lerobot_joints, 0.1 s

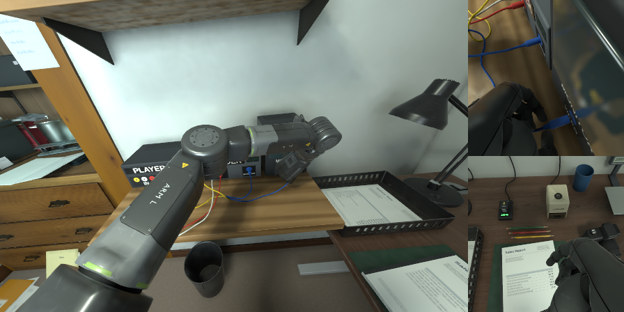R joints 138 64 -97 120 -89 101 -34, 458 -280 162, 38 42 -82, 18 -91 -38, 50, tips 15 2 125, 15 91 125, 7 43 74, -10 40 66, -21 39 60. L joints 114 13 -106 61 -94 99 1, 661 152 33, 54 -5 -84, 52 -77 38, 5, tips 17 -33 106, 18 -62 108, 6 -44 69, -10 -41 61, -22 -40 55. Torso joints 180. Base. Head 33 22. Camera 159 48 407, 71 50 -50, 53 -84 -9
{"right_j1.pos": 137.8, "right_j2.pos": 63.6, "right_j3.pos": -96.6, "right_j4.pos": 120.4, "right_j5.pos": -89.3, "right_j6.pos": 101.4, "right_j7.pos": -34.4, "right_grip.pos": 52, "right_thumb_x.pos": 15.2, "right_thumb_y.pos": 2.4, "right_thumb_z.pos": 124.7, "right_index_x.pos": 14.9, "right_index_y.pos": 91.0, "right_index_z.pos": 125.0, "right_middle_x.pos": 6.6, "right_middle_y.pos": 43.4, "right_middle_z.pos": 73.6, "right_ring_x.pos": -10.0, "right_ring_y.pos": 40.3, "right_ring_z.pos": 66.3, "right_little_x.pos": -21.1, "right_little_y.pos": 38.8, "right_little_z.pos": 59.8, "left_j1.pos": 114.1, "left_j2.pos": 12.6, "left_j3.pos": -106.3, "left_j4.pos": 61.0, "left_j5.pos": -94.0, "left_j6.pos": 98.7, "left_j7.pos": 1.2, "left_grip.pos": 5, "left_thumb_x.pos": 16.8, "left_thumb_y.pos": -32.8, "left_thumb_z.pos": 105.9, "left_index_x.pos": 18.2, "left_index_y.pos": -61.7, "left_index_z.pos": 107.8, "left_middle_x.pos": 6.2, "left_middle_y.pos": -44.3, "left_middle_z.pos": 69.3, "left_ring_x.pos": -9.9, "left_ring_y.pos": -41.1, "left_ring_z.pos": 60.7, "left_little_x.pos": -21.8, "left_little_y.pos": -40.4, "left_little_z.pos": 55.4, "t1.pos": 180.3, "forward.pos": 0.0, "left.pos": 0.0, "turn_left.pos": 0.0, "pan.pos": 32.6, "tilt.pos": 21.9}

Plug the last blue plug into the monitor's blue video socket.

{"right_j1.pos": 137.7, "right_j2.pos": 63.6, "right_j3.pos": -96.7, "right_j4.pos": 120.4, "right_j5.pos": -89.3, "right_j6.pos": 101.4, "right_j7.pos": -34.4, "right_grip.pos": 52, "right_thumb_x.pos": 15.0, "right_thumb_y.pos": 2.7, "right_thumb_z.pos": 124.7, "right_index_x.pos": 15.4, "right_index_y.pos": 90.5, "right_index_z.pos": 124.9, "right_middle_x.pos": 6.6, "right_middle_y.pos": 43.4, "right_middle_z.pos": 73.7, "right_ring_x.pos": -10.0, "right_ring_y.pos": 40.4, "right_ring_z.pos": 66.2, "right_little_x.pos": -20.8, "right_little_y.pos": 38.7, "right_little_z.pos": 59.9, "left_j1.pos": 114.1, "left_j2.pos": 12.4, "left_j3.pos": -106.4, "left_j4.pos": 60.9, "left_j5.pos": -94.1, "left_j6.pos": 98.7, "left_j7.pos": 1.4, "left_grip.pos": 5, "left_thumb_x.pos": 17.3, "left_thumb_y.pos": -32.8, "left_thumb_z.pos": 105.9, "left_index_x.pos": 18.7, "left_index_y.pos": -61.3, "left_index_z.pos": 107.5, "left_middle_x.pos": 6.2, "left_middle_y.pos": -43.6, "left_middle_z.pos": 73.2, "left_ring_x.pos": -9.9, "left_ring_y.pos": -39.1, "left_ring_z.pos": 64.2, "left_little_x.pos": -20.8, "left_little_y.pos": -39.1, "left_little_z.pos": 58.0, "t1.pos": 180.3, "forward.pos": 0.0, "left.pos": 0.0, "turn_left.pos": 0.0, "pan.pos": 32.6, "tilt.pos": 21.9}
